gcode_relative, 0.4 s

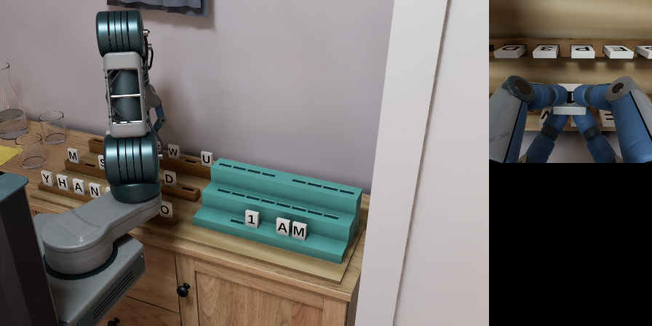R 528 137 163, 3 0 -100, 70 72 2, 16, tips 0 -18 156, 17 0 157, 0 17 156, -17 0 157. Base. Camera -654 -722 917, 78 36 -51, 42 -91 -1

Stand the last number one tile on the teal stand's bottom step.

G91 G1 X-30.1 Y-91.3 Z-3.7 A0.0 B-0.9 C0.1 S0.9
